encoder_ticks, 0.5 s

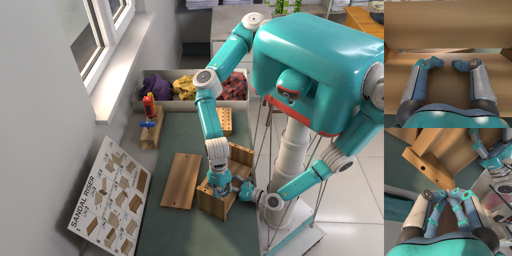R joints 72 5 -72 56 71 -76 -53, 481 52 190, 3 10 -99, -45 89 8, 8, tips 0 -10 123, 10 0 123, 0 12 124, -11 0 123. L joints 4 -10 -9 53 -80 54 -173, 378 -41 59, 42 -91 -6, -63 -34 70, 19, tips 0 18 121, 19 0 123, 0 -14 122, -13 0 122. Torso joints 633. Base. Camera 870 534 1090, -38 -63 -68, -82 57 -7
2863,2100,1231,2686,2857,1185,1446,8,0,-10,123,10,0,123,0,12,124,-11,0,123,2090,1935,1945,2654,1141,2657,82,19,0,18,121,19,0,123,0,-14,122,-13,0,122,633,0,0,2048

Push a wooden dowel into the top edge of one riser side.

2908,2047,1230,2595,2879,1120,1420,12,0,-12,123,12,0,123,0,13,124,-13,0,123,2088,1936,1943,2657,1140,2655,90,4,-1,-9,103,-22,-1,85,-3,26,82,26,-1,80,633,0,0,2048
